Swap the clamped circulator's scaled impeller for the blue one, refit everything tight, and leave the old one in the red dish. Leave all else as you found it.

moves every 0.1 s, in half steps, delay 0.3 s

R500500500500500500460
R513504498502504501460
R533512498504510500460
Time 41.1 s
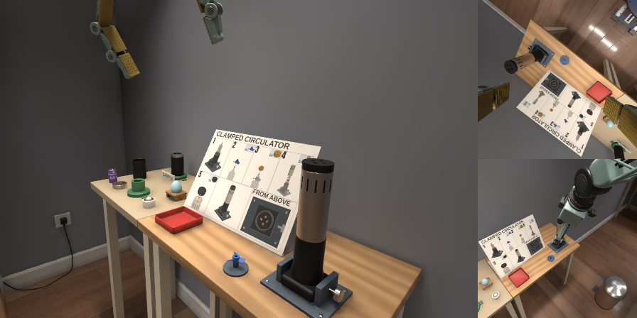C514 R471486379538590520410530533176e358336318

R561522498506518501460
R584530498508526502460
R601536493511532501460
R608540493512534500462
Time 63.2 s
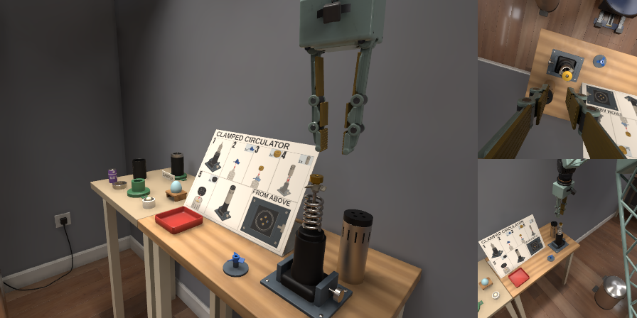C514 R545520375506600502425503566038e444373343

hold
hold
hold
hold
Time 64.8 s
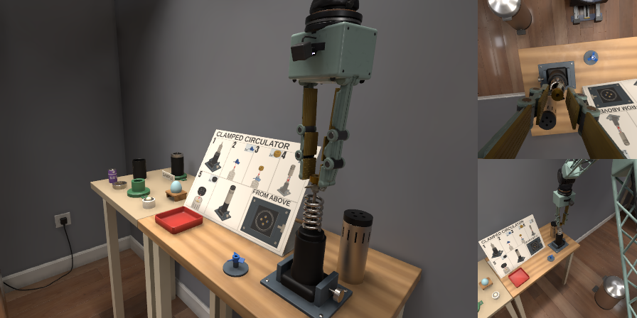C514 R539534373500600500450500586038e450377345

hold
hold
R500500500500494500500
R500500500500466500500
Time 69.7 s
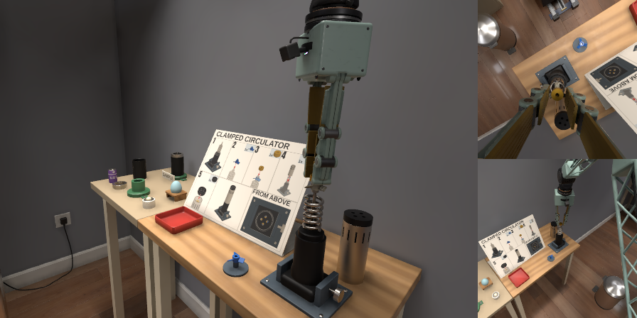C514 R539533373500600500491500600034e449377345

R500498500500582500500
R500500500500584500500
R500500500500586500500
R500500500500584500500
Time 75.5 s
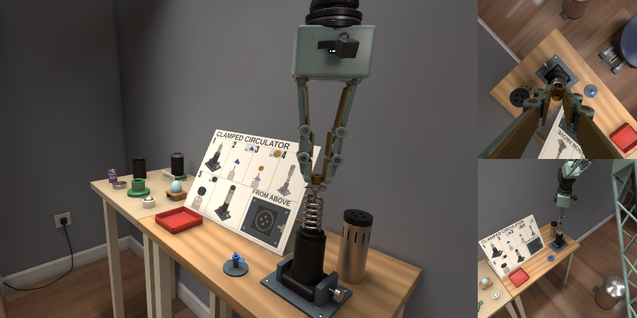C514 R539533373500600500400500503023e449377344

R500500500500416500500
R500500500500416500500
R500500500500416500500
R499500502500416500500
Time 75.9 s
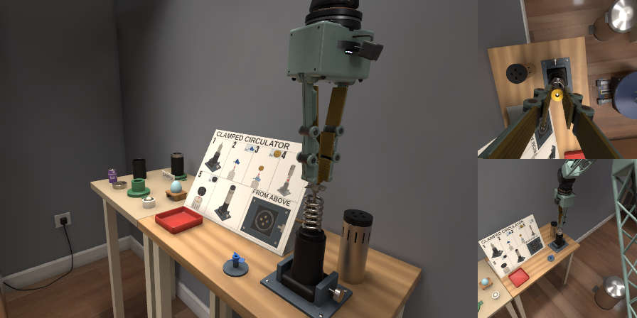C514 R539533373500600500417500445023e449377344

R499500502500416500500
R500500500500416500500
R500500500500416500500
R500500500500416500500
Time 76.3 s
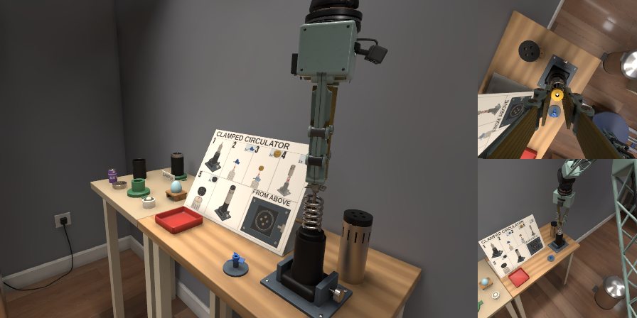C514 R539533373500600500457500410023e449377345

R500500500500416500500
R500500500500416500500
R500498500500416500500
R500498500500416500500
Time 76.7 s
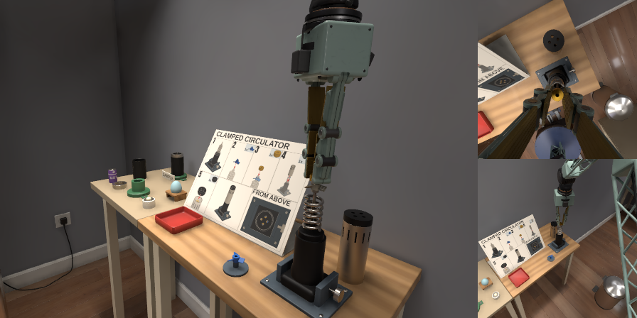C514 R539533373500600500525500403023e449377345

R500498500500416500500
R500498500500416500500
R500498500500416500500
R500498500500416500500
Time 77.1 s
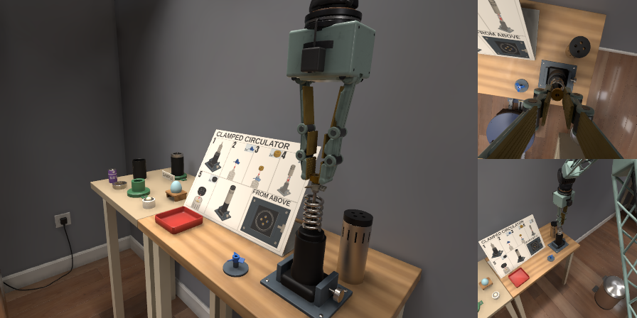C514 R539533373500600500577500436023e449377344

R500498500500416500500
R500498500500416500500
R500498500500416500500
R500498500500416500500
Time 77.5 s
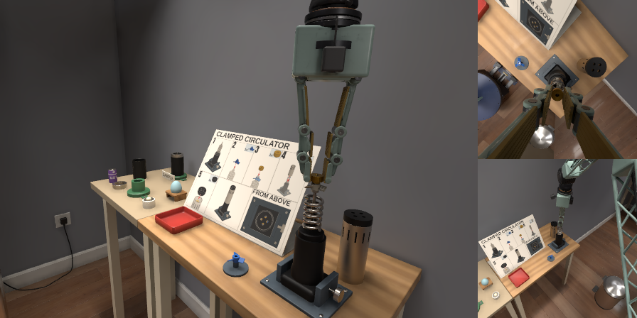C514 R539533373500600500600500492023e449377344

R500498500500416500500
R500498500500416500500
R500498500500416500500
R500498500500416500500
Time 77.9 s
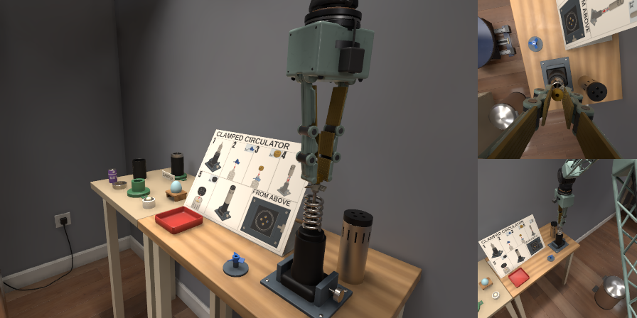C514 R539533373500600500586500551023e449377344

R500498500500416500500
R500498500500416500500
R500498500500426500510
R500498500500456500500
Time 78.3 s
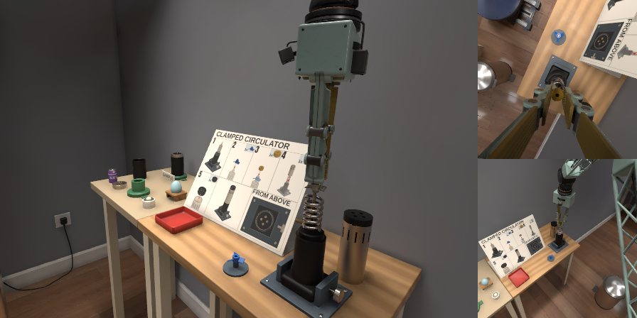C514 R539533373500600500540500592023e449377344

hold
hold
hold
hold
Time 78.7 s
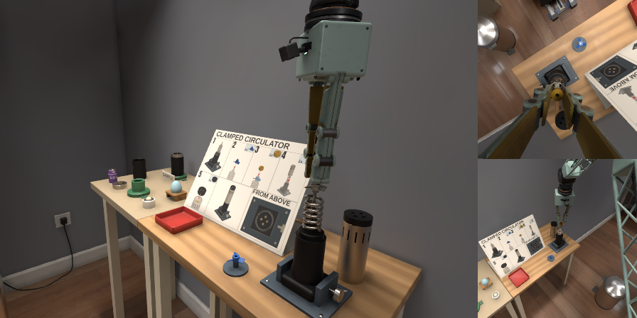C514 R539533373500600500491500600024e449377344

R500502500500510500500
R500500500500542500500
R500500500500570500500
R500500500500582500500
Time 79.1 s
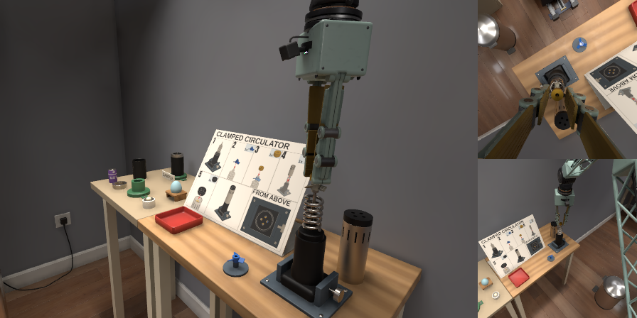C514 R539533373500600500491500600034e449377344

R500500500500584500500
R500500500500586500500
R500500500500584500500
R500500500500584500500
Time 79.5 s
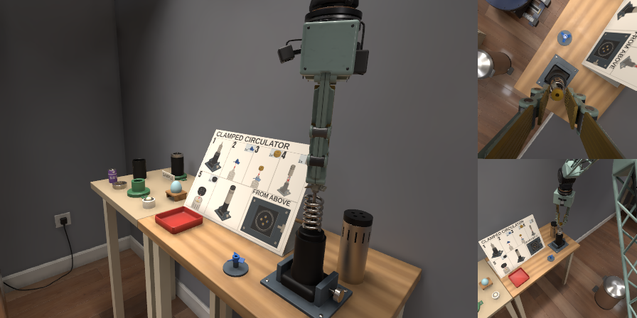C514 R539533373500600500540500592034e449377344

R500500500500584500500
R500500500500584500500
R500500500500584500500
R500500500500584500500
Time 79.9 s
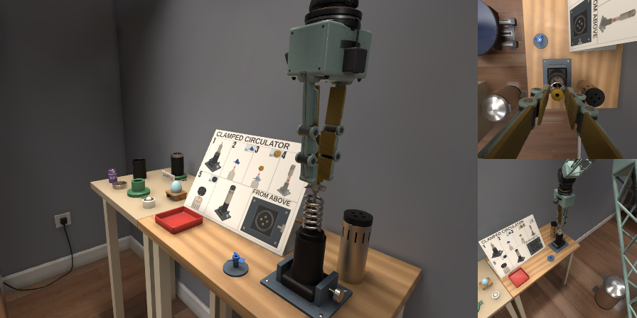C514 R539533373500600500582500558034e449377344

R500500500500584500500
R500500500500584500500
R500500500500584500500
R500500500500584500500
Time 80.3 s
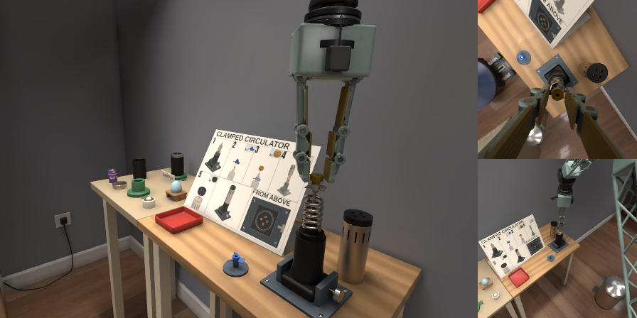C514 R539533373500600500600500492034e449377344

R500500500500584500500
R500500500500584500500
R500500500500584500500
R500500500502584501500
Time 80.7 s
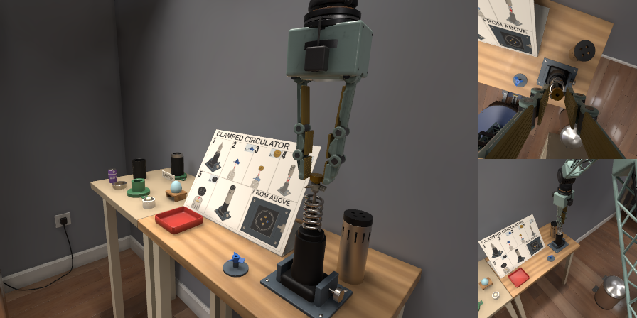C514 R539533373501600500576499435034e449377344

R500500500502584501500
R500500500500584500500
R500500500500584500500
R500500500500582500500
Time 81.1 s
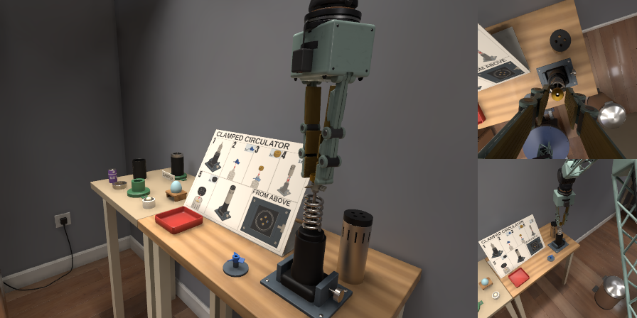C514 R539533373500600500525500403034e449377344

R500500500500582500500
R502500501500584500500
R500500500500584500500
R500500500500584500500
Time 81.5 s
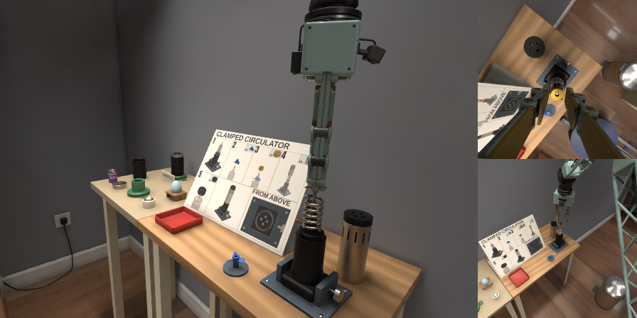C514 R539533373500600500464500407034e449377344

R500500500500584500500
R500500500500584500500
R500500500500584500500
R500500500500584500500
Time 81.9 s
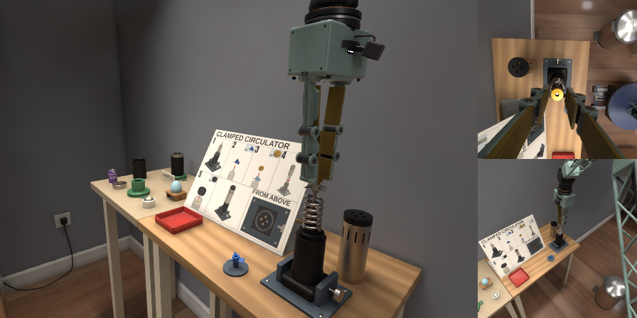C514 R539533373500600500417500445034e449377345

R500500500500584500500
R500500500500584500500
R500500500501584498500
R500500500500584500500
